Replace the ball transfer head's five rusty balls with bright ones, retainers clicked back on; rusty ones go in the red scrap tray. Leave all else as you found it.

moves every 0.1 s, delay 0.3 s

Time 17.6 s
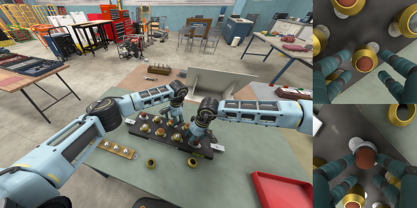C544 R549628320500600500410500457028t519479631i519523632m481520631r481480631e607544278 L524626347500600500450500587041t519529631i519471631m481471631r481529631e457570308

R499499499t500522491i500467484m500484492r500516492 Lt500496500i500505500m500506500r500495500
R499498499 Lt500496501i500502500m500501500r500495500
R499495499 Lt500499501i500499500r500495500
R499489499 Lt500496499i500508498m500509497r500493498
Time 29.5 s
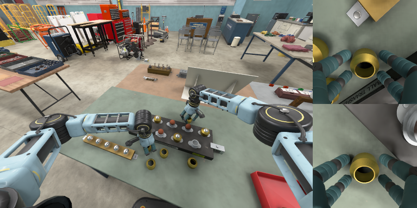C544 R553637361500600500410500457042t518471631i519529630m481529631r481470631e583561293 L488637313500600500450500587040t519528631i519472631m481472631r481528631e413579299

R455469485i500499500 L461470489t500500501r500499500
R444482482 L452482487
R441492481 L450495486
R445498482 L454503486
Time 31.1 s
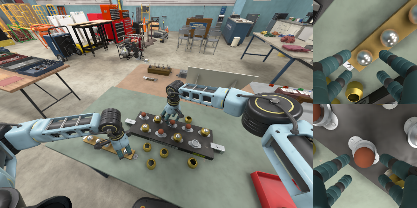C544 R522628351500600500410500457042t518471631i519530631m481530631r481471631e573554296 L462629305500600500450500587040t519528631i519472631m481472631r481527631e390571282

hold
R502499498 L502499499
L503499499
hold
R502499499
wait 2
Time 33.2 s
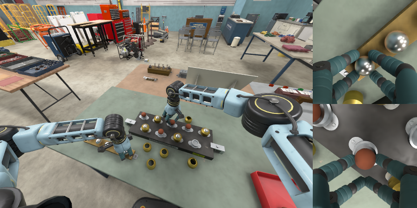C544 R523628351500600500410500457025t518480630i519521631m481505626r481495625e573554296 L463637306500600500450500587010t519512632i519485631m481485631r481515631e391573282

R512470489500501500500m500489495r500511495 Lt500483492i500520489m500521489r500479489
R521476481500503500500t500518493i500471487m500490495r500510495 L500498499t500482492i500521488m500523488r500476488
R530485473500505500500i500472488m500491495r500509496 L500496498
R540493464500507500500t500517494 L501489498m500521490r500478489
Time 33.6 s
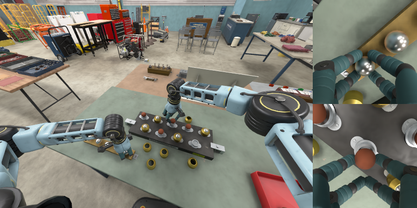C544 R523623351500600500410500457025t518480630i519521631m481506626r481495626e574551296 L463637305500600500450500587004t519510631i519490631m481487631r481513631e391573281

R548497458499508500500i500473489m500492496r500508496 L501481499t499489495
R553499453499509500500e555490467 L503468499
R554499451499509500500t500516494i500474489m500493496r500507496e554492461 L506459500t499488494i500520489m500521489r500477488e503486509
R555500450499509500500e552495456 L513457500t499486492i500523486m500524486r500474485
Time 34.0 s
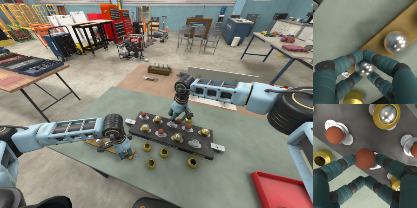C544 R532617343500600501408500461025t518480630i519521631m481506626r481494626e587546291 L463636305500600500450500587000t520504629i519492630m481489630r481511630e390573281

R555500450499509500500e549498451 L521462501t499484491i500525484m500527484r500472483
R556500450499509500500e546503446 L531474502t498484490i500527483m500528483r500471482
R556500450499509500500 L539486503t498483490r500471482
R555500450498509500500 L546494504i500527482m500527483
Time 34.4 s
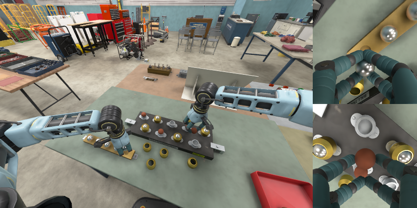C544 R550617328500600501404500471025t518480630i519521631m481506626r481494626e606543279 L464624306500600500450500587000t520503629i519492630m481490630r481511630e391569284

R554500450498509500500 L551498503
R554500450499509500500 L553499504
R554500450499509499500 L553499504
R554500450499510499500 L553499504
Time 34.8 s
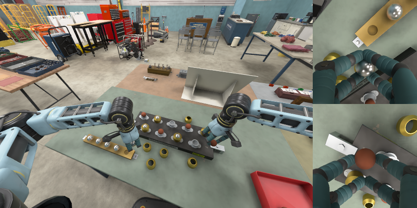C544 R569617312499600501402500481025t518480630i519521631m481506626r481494626e622545259 L476617307500600500450500587000t520503629i519492630m481491629r481510630e401570294

R553500450499510499500 L553500504
R553500450499509499500 L553500504
R554500450498509499500e482537427 L553499504
R554499450498509499500 L553499504
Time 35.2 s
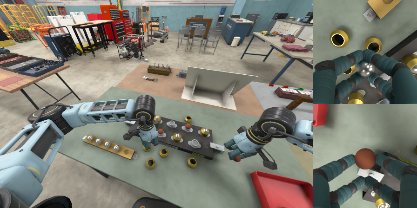C544 R587617297499600501400499492025t518480630i519521631m481506626r481494626e630555232 L494617309499600500450500587000t520503629i519492630m481492629r481510630e418572304

R553500450499509499500 L552499504
R553500450499509499500 L552500505
R553500450499509499500 L552499505
R551502452498509499500e474500461 L552499505
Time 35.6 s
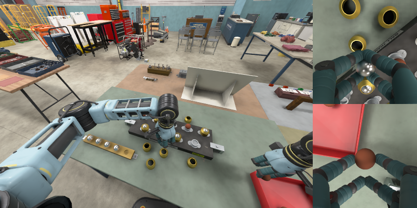C544 R606617281499600501400499502025t518480630i519521631m481506626r481494626e625567206 L512617311499600500450500587000t520503629i519492630m481492629r481510630e436572309

R547506456499508499500e478497471 L552499505
R539513463499507499500e482497477 L549500505
R531521471499506499500e487500485 L544501504
R520529481e492502492 L536506504
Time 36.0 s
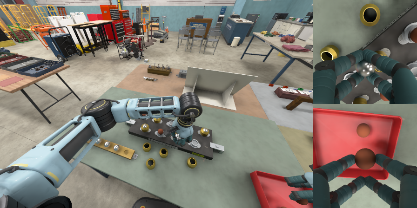C543 R624618265499600501401499513025t518480630i519521631m481506626r481494626e615572189 L530617314499600499450500587000t520503629i519492630m481492629r481510630e454571309

R511534489 L528513503
R504534494 L518520502
R500532497 L510524501
R498526498 L503523501
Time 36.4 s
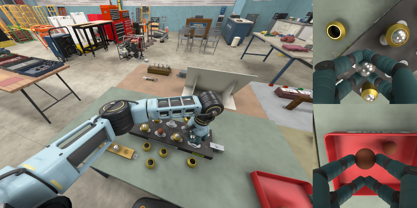C543 R635624255499600500402499520025t518480630i519521631m481506626r481494626e609572183 L546618315499600499450500587000t520503629i519492630m481492629r481510630e470569305

R498518499e501503502 L500518501
R499510499 L499511500
hold
hold
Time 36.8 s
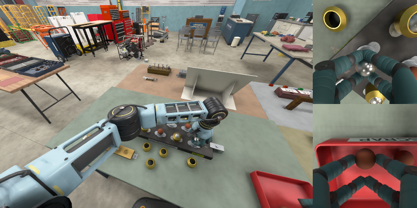C543 R636636254500600500402500520025t518480630i519521631m481506626r481494626e609572183 L551625316499600500450500587000t520503629i519492630m481492629r481510630e475571302

Ri499473488m500492496r500508496
R499500499
hold
hold
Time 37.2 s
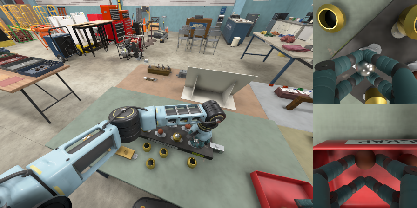C543 R637638254500600500402500520025t518480630i519521631m481506626r481494626e610573183 L551628316500600500450500587000t520503629i519492630m481492629r481510630e476572302

hold
L497499499
hold
hold
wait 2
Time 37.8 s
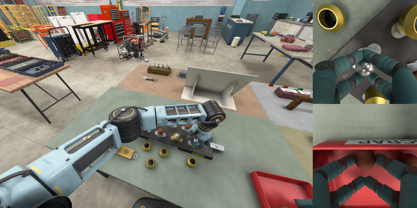C543 R637638254500600500402500520025t518480630i519521631m481506626r481494626e610573183 L551628316500600500450500587000t520503629i519492630m481492629r481510630e476572302

Rt500508498i500485495m500496498r500504498 L499500499t499487492i500524485m500523486r500474485
R499499499t500499500i500499500m500501500r500501500 Lt499500498i500509494m500509495r500489494
Rt500498500i500502500m500502500r500498500 Lt499516502i500491500m500491501r500508500
R499498499t500496500i500504500m500504500r500496500 Lt499520503i500484502m500484502r500514501
R499491499t500491500i500509500m500514502r500485502 Lt499521503i500481502m500483502r500515501
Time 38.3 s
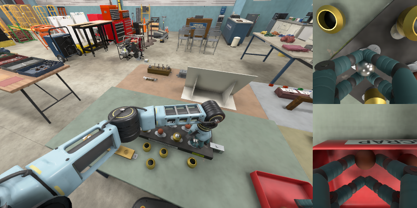C543 R637638254500600500402500520025t518480630i519522631m481506626r481494626e610573183 L551628316500600500450500587000t520503629i519492630m481492629r481510630e475572302

R499481499t500491500m500517503r500483503 L499498499t499512501m500487501
R498468500t500496501i500504500m500516504r500484504e499500499 L499491499t499503500i500495500m500495500r500504500
R496459502m500510503r500489503 L498483499m500499500
R488458508500499500500t500501500i500499500m500506502 L497476499i500502500m500501500r500499500
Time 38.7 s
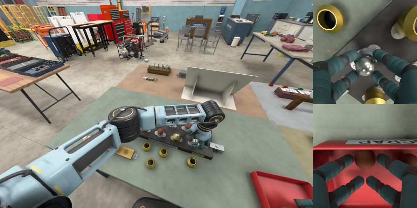C543 R637638254500600500402500520035t518475631i519526631m481512627r481489627e609572183 L551629316500600500450500587026t520522631i519480631m481479631r481521631e475572302

R478462514500497500500r500496501 L494474499t500499500
R464474524500495500500m500502500e513497513 L488480499m500501500
R453485532500493500500m500502500e518498520 L479488499
R445494537500492501500e523496528 L469496498
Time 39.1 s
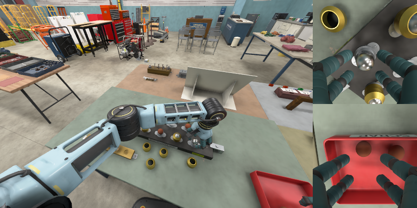C543 R636626255500600500402500520044t518470631i519530631m481527631r481473631e609572183 L550624316500600500450500587035t519525631i519475631m481474631r481525631e475570303

R441498540500491501500e527494536 L461499498
R439499541500491501500 L453500497
R438499540500491501500 L448500497
R438499540501491501500 L445499496
